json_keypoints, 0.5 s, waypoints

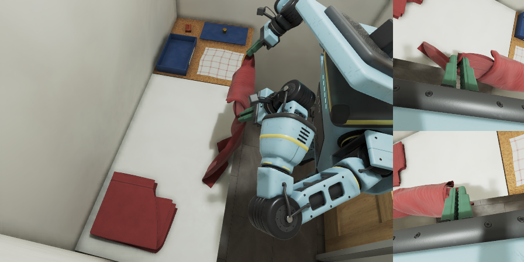R 396 -196 388, 56 15 -81, 1 -98 -18, 3. L 394 132 388, 57 -14 -81, 0 -99 17, 8. Base. Camera 457 622 1059, 10 -51 -85, -98 -20 0
{"right": {"points": [328.6, -213.8, 485.3, 396.2, -184.4, 389.8, 396.3, -207.3, 385.7]}, "left": {"points": [325.3, 148.3, 485.4, 393.6, 118.0, 390.4, 393.6, 145.5, 385.8]}, "base": [0.0, 0.0, 0.000]}

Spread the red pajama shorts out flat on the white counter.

{"right": {"points": [316.8, -213.5, 470.9, 379.5, -184.5, 372.1, 379.6, -205.4, 368.4]}, "left": {"points": [313.4, 149.0, 470.7, 377.1, 119.4, 372.6, 377.1, 145.0, 368.3]}, "base": [0.2, -0.2, 0.000]}
